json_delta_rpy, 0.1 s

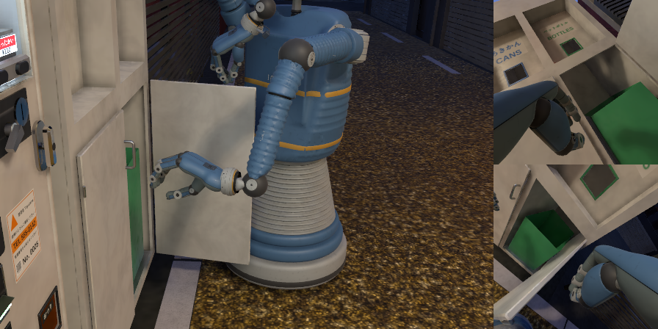R 307 -85 920, -23 -19 -95, 72 -69 -3, 0, tips 26 67 197, 37 85 200, 7 83 198, -22 85 194. L 777 139 653, 42 -66 -62, -30 55 -78, 34, tips 26 -45 198, 37 -104 200, 7 -105 199, -22 -106 194. Camera 1699 1447 1355, -65 -66 -36, -72 69 3

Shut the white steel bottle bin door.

{"right": {"position": {"x": 1.6, "y": 1.5, "z": -10.7}, "thumb": {"thumb_x": -0.6, "thumb_y": -3.0, "thumb_z": 0.4}, "index": {"index_x": 0.5, "index_y": 1.6, "index_z": 0.5}}, "left": {"position": {"x": 0.0, "y": 0.4, "z": 0.2}, "rotation": {"roll": -0.1, "pitch": 0.1, "yaw": 0.1}}}
